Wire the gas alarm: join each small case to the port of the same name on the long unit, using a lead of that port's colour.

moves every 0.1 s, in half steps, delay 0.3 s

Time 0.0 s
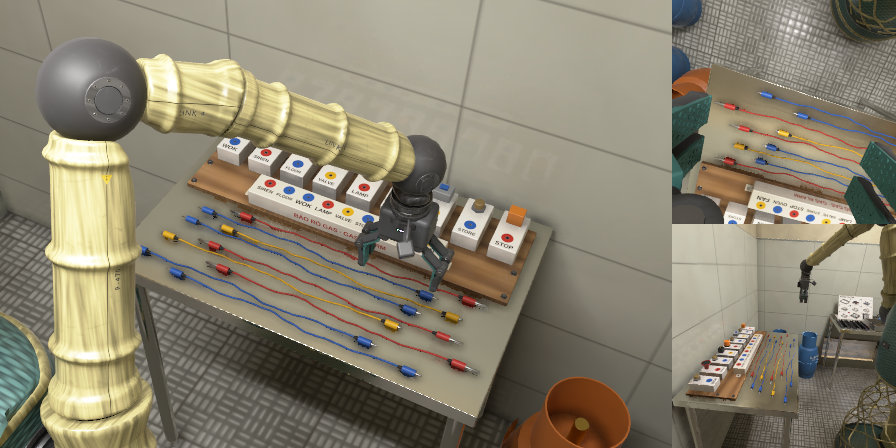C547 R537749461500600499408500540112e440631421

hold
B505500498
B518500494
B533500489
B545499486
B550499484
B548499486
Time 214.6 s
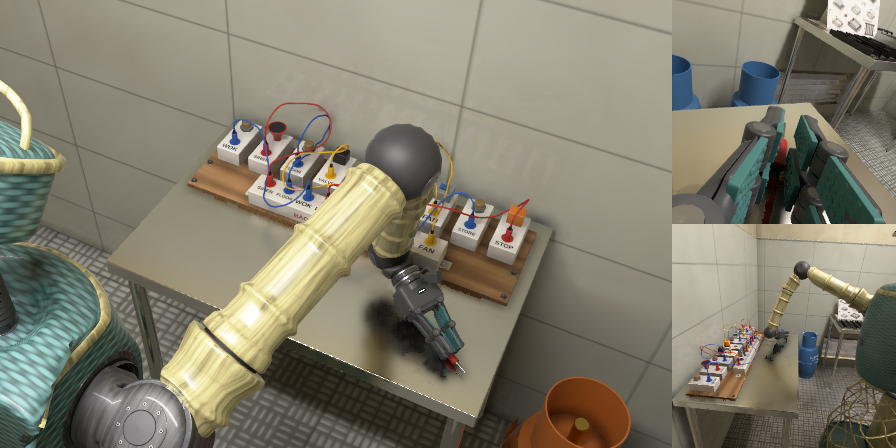C547 R568823477552533421416500445012e533693468

R448396555537514509500e494410425
R437406565543516510500e496422424
R429420570546516513500e499436429
R425432575549518513500e503450431
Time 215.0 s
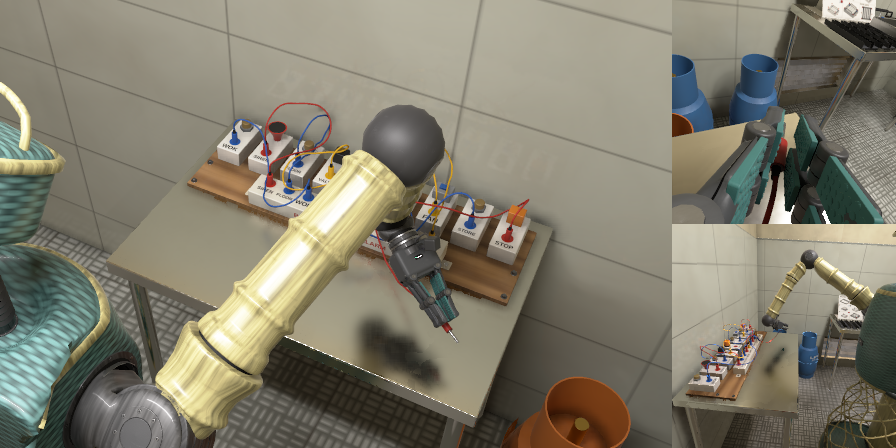C547 R561801485545549426413506451012e531673454

R427444583554520513500e507462438
R433454591556520513500e512474445
R442464602558520515500e517486456
R450474611559520517500e520500465
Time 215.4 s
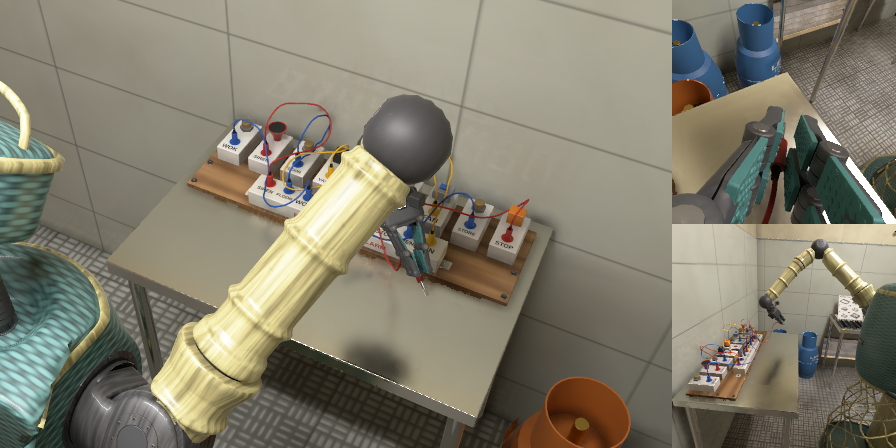C547 R546784501532576443407513465012e531661440

R462484618558518515500e522510479
R471490624556518513500e522516490
R477496630555518515500e519522504
R482500633552516514500e515528516
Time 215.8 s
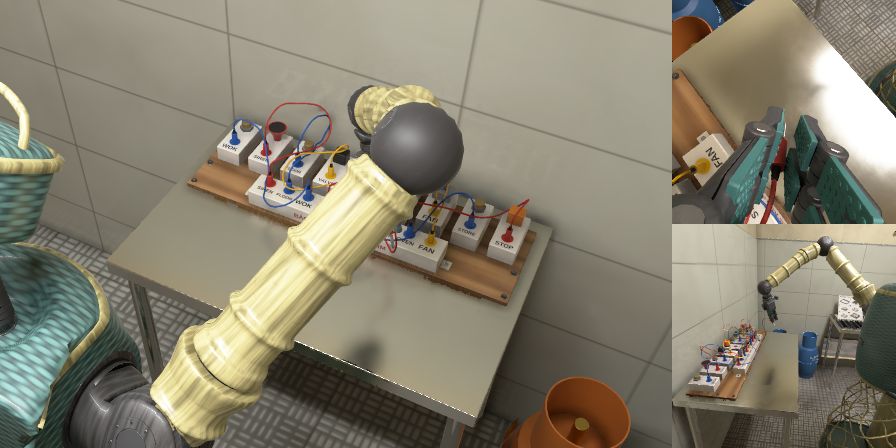C547 R534777522517595475402514485012e534660433

R486508633548516512500e511532531
R489516634544514509500e504536547
R490542624536512508500e500544562
R490574606525508505500e494556575
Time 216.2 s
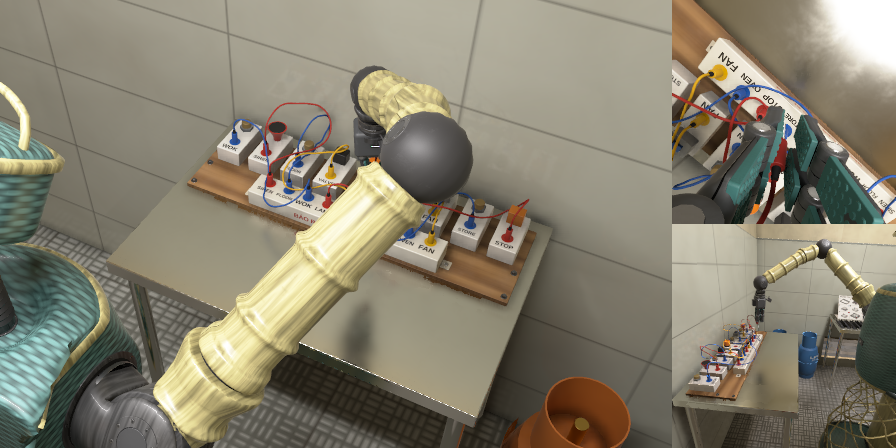C547 R529776550507599510400507501012e536666437

R492600576516504502500e495560573
R496612545
R500594519
R499564506
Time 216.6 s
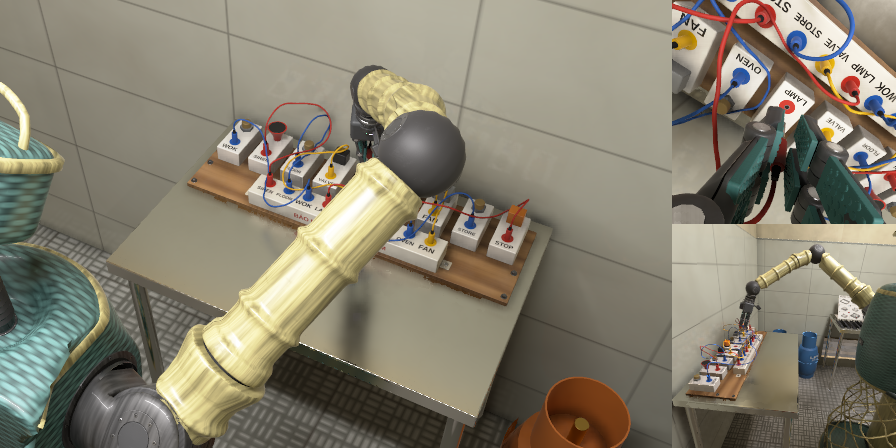C547 R527787574503595530400500509012e536676452

R499534498
R499516498
hold
hold
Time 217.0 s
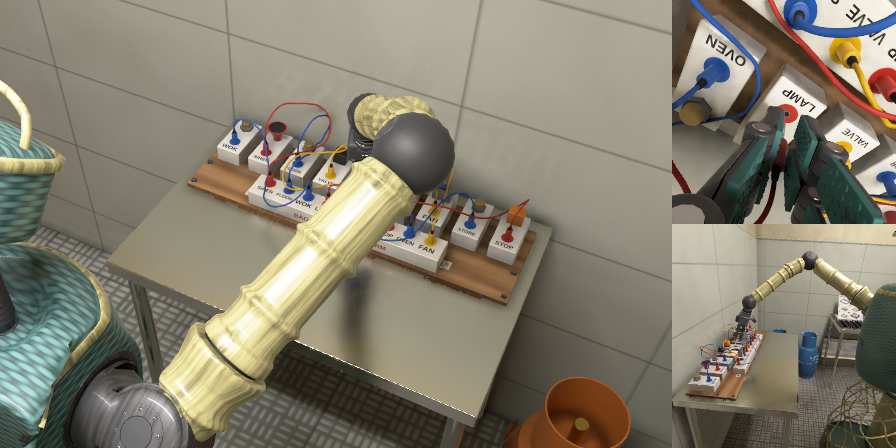C547 R527804578503594533400500510012e535683459

hold
R498502501
R498506501
R498510501
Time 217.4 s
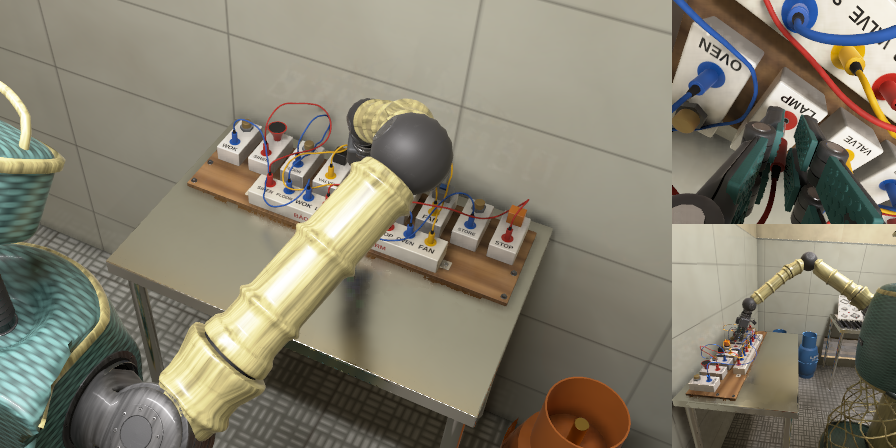C547 R527805578503595533400500510012e535683459

R498512501
R500508500
R500504500
hold
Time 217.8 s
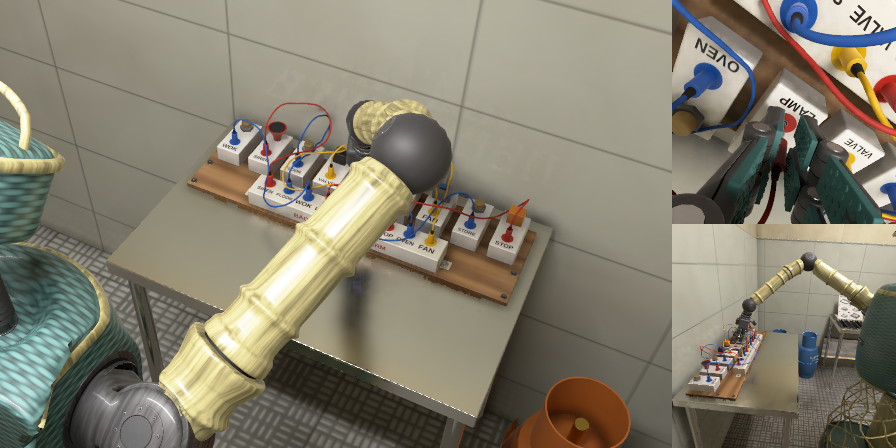C547 R526807578503595532400500510012e534684460

hold
R500512500
R500524500
R500530500
R501530497
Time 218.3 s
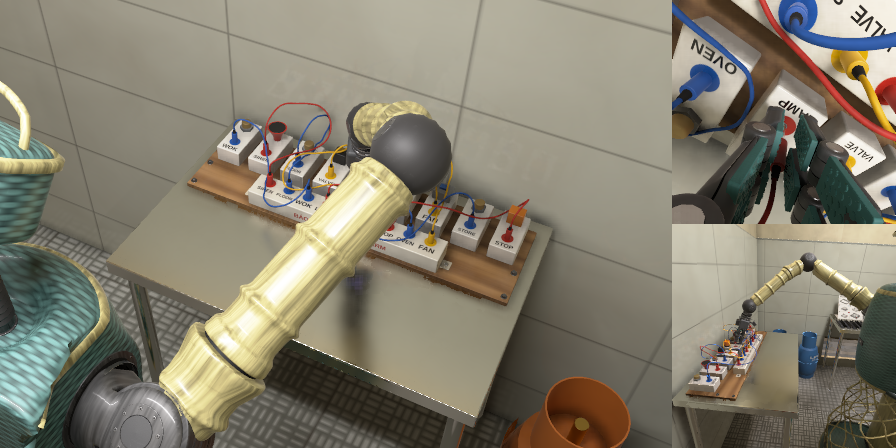C547 R526808578503595532400500509012e535685460

R501530497
R502534496e507522507
R502532496e507522507
R502526496e504516507
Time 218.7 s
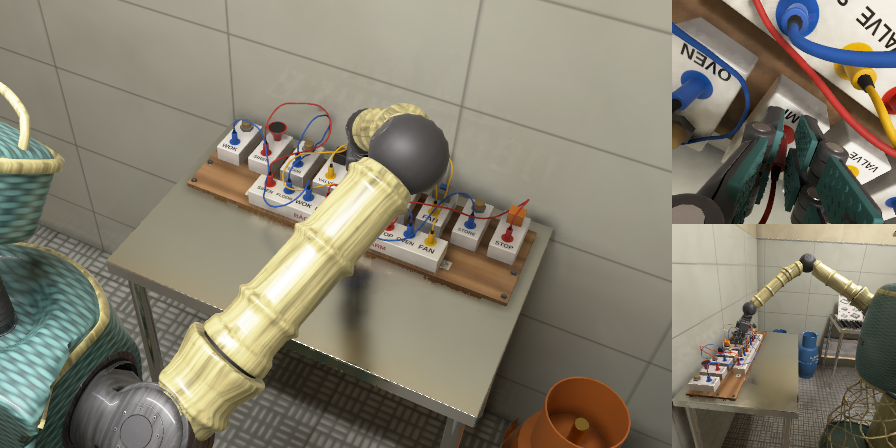C547 R526812578503594534400500509012e534686462

Re501514509
hold
R502510499
R500498500
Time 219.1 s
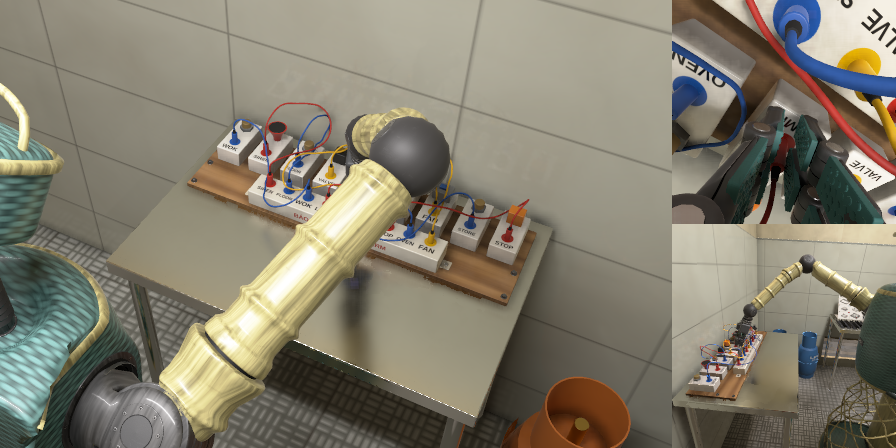C547 R526814578503594535400500509012e535687462

R500496500
hold
hold
R500496500500500500510
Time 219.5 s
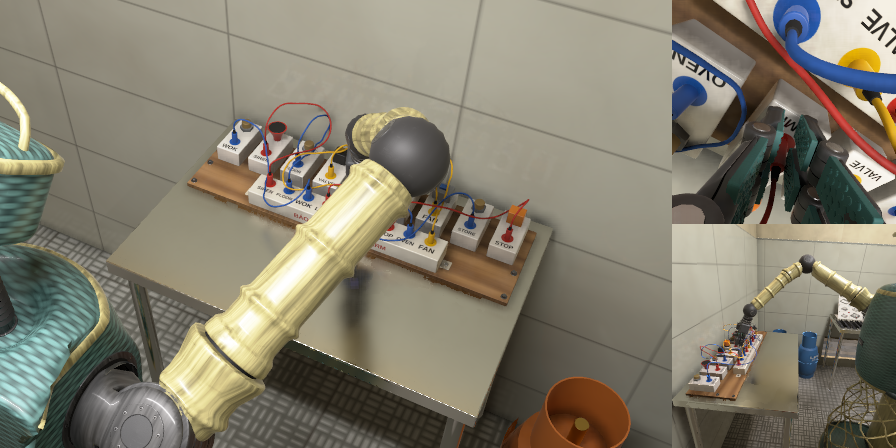C547 R526814578503594533400500509012e535687462

hold
hold
hold
R498494497
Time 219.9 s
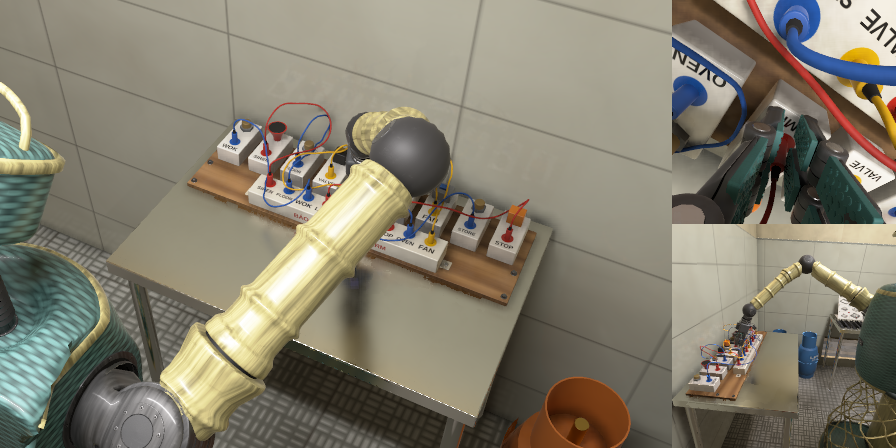C547 R526813578503595533400500509021e535687462

R499478491
R498452482500500500507
R496422472
R493398464e506440439
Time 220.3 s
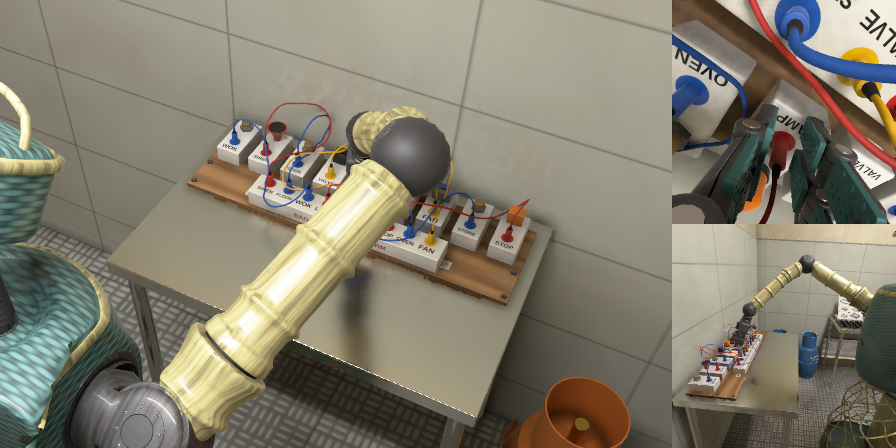C547 R526812578503595533400500509023e535686461

R491388456e508438428
R485388448e503436424
R477394439e498434420
R469400430e493434416
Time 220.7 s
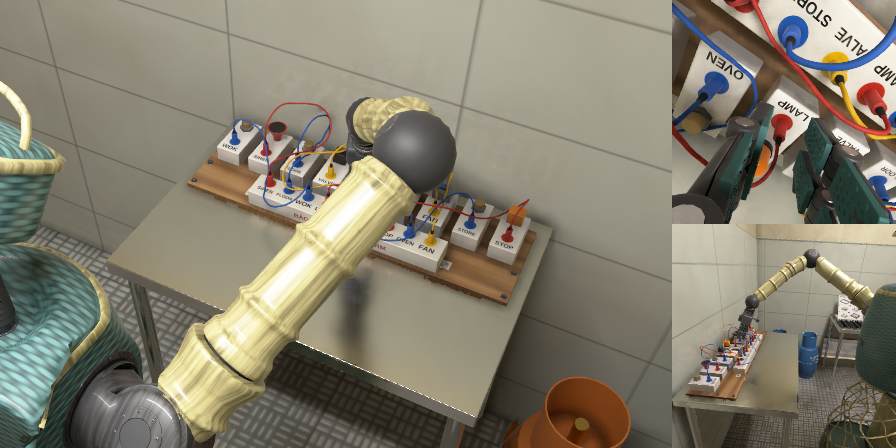C547 R526795571503594533400500509030e535673449

R462408422e491436413
R454416415e489440409
R449424411498500501500e488446408
R447430408e485450407
